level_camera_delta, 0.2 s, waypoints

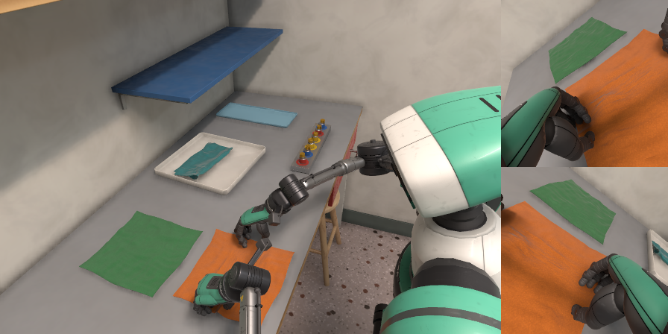R -28 742 704, -4 99 -10, -94 0 35, 34, tips 15 24 125, 21 69 125, 4 76 127, -13 71 122, -28 72 109. L -106 745 521, 4 99 10, 89 1 -46, 17, tips 15 -33 122, 21 -61 124, 4 -69 124, -13 -65 122, -27 -67 110. Base. Camera 760, -3 56 83, 100 5 0

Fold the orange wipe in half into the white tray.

R502505498499500498497t500500500i500500500m500493499r500500500l500500500 L501501500500500500493t500498500i500501500m500504499r500502500l500503499
